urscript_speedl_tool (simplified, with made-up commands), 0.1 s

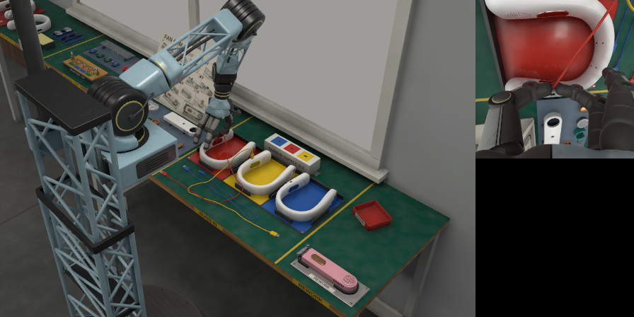R -74 1431 1949, -9 98 -18, -69 -19 -70, 4, tips 0 -17 159, 30 96 176, 0 11 160, -30 94 176. Base. Camera 1489, 0 62 78, 100 0 0

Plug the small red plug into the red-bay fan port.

speedl(in_tool([-0.007, -0.003, 0.002, -0.04, -0.35, 0.01]), a=5)
rq_move(255)
set_thumb([0.000, 0.000, 0.000])
set_index([0.000, 0.000, 0.000])
set_middle([0.000, 0.000, 0.000])
set_ring([0.000, 0.000, 0.000])
set_base([0.000, 0.000, 0.00])
